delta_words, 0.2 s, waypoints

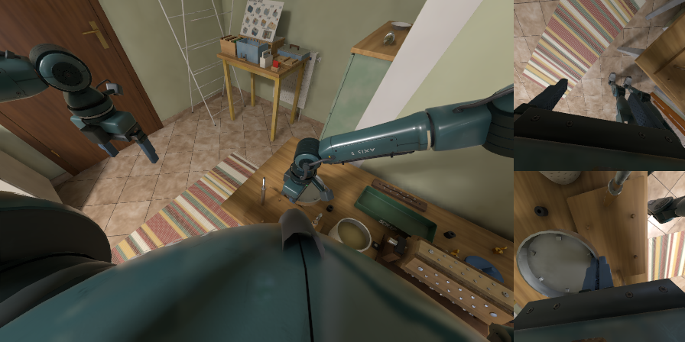R 122 501 280, 0 100 0, -64 0 -77, 3. L -327 328 313, 0 100 0, 98 0 -19, 110. Base. Camera 629, 0 79 62, 100 0 0

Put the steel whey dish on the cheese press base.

R left 30 up 10 near 40 cw 1 close 3 L right 0 B500500500
